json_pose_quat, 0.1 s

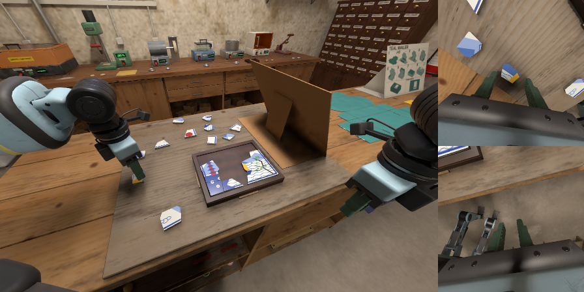R 414 -230 103, 0 0 -100, 50 -87 0, 25. L 458 302 60, 1 1 -100, -54 -84 -2, 58. Base. Head 10 41. Camera 229 14 388, 74 13 -66, 17 -99 0
{"right": {"position": [0.414, -0.230, 0.103], "rotation": [0.002, 0.966, 0.258, -0.001], "gripper": 0.025}, "left": {"position": [0.458, 0.302, 0.060], "rotation": [0.008, -0.959, 0.282, -0.002], "gripper": 0.058}, "base": [0.000, 0.000, 0.000], "head": [0.173, 0.720]}

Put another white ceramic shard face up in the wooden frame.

{"right": {"position": [0.415, -0.229, 0.103]}, "left": {"position": [0.458, 0.301, 0.040], "rotation": [0.008, -0.959, 0.284, -0.001]}}
